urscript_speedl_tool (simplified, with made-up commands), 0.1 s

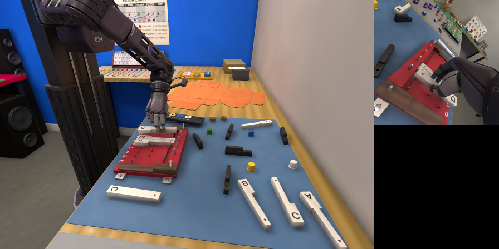R -90 316 598, -1 100 0, -14 0 -99, 10, tips 12 29 104, 20 51 105, 5 51 105, -9 36 47, -18 35 42. Base. Camera 374, -1 46 89, 100 2 0

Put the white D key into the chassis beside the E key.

speedl(in_tool([0.001, -0.004, -0.001, 0.00, 0.00, 0.00]), a=5)
rq_move(255)
set_thumb([0.000, 0.000, 0.000])
set_index([0.000, 0.000, 0.000])
set_middle([0.000, 0.000, 0.000])
set_ring([0.000, 0.000, 0.000])
set_little([0.000, 0.000, 0.000])
set_base([0.000, 0.000, 0.00])
